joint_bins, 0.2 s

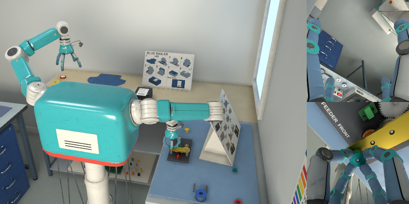R joints 48 74 -81 121 -115 64 50, 319 -332 74, -1 1 -100, -97 -24 1, 19, tips 0 -19 122, 19 0 122, 0 13 120, -13 0 122. L joints 91 73 -55 100 -69 113 -37, 415 309 486, 0 0 -100, 0 -100 0, 126, tips 0 73 123, 73 0 123, 0 -73 123, -73 0 123. Torso joints 599. Base. Camera -1081 -575 1175, 84 21 -49, 24 -97 0

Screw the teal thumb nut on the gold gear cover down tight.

125 127 132 128 127 131 208 9 128 128 128 128 128 128 128 128 128 128 128 128 128 128 128 128 128 128 128 255 128 128 128 128 128 128 128 128 128 128 128 128 128 128 128 128
